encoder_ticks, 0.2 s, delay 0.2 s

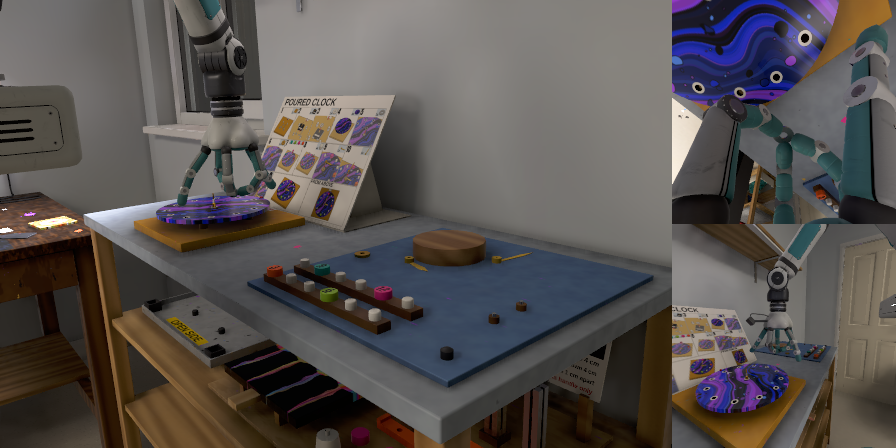R joints -29 39 106 -1 35 121, 512 251 95, 0 -1 -100, -2 -100 1, 16, tips 0 -16 132, 100 -33 140, 9 13 132, -9 13 132, -93 -30 143. Torso joints 803. Base. Camera 19 -708 295, 59 77 -24, 79 -61 -4
1716,2497,3253,2040,2446,3423,16,0,-16,132,100,-33,140,9,13,132,-9,13,132,-93,-30,143,803,0,0,2048

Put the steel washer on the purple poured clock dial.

1618,2576,3082,2048,2535,3514,0,0,-13,130,102,-34,138,8,10,130,-7,11,130,-93,-30,143,803,0,0,2048
